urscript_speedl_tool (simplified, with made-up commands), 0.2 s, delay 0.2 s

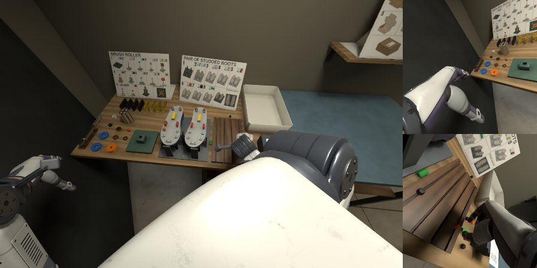R 214 612 347, 34 94 -3, 9 0 100, 14, tips 15 27 125, 15 67 126, 6 44 74, -10 40 66, -21 39 60. L -437 418 146, -5 98 20, 69 18 -70, 96, tips 15 12 123, 21 -106 124, 4 -106 125, -13 -107 122, -28 -104 102. Base. Head -40 54. Camera 672, 0 81 58, 100 0 0

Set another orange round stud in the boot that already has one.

right: speedl(in_tool([0.019, 0.005, 0.036, 0.00, 0.00, 0.00]), a=5)
right: rq_move(218)
right: set_thumb([0.000, 0.000, 0.000])
right: set_index([0.000, 0.000, 0.000])
right: set_middle([0.000, 0.000, 0.000])
right: set_ring([0.000, 0.000, 0.000])
right: set_little([0.000, 0.000, 0.000])
left: speedl(in_tool([0.000, 0.000, 0.000, 0.00, 0.00, 0.00]), a=5)
left: rq_move(0)
left: set_thumb([0.000, 0.000, 0.000])
left: set_index([0.000, 0.000, 0.000])
left: set_middle([0.000, 0.000, 0.000])
left: set_ring([0.000, 0.000, 0.000])
left: set_little([0.000, 0.000, 0.000])
set_base([0.000, 0.000, 0.00])
set_head([0.00, 0.00])
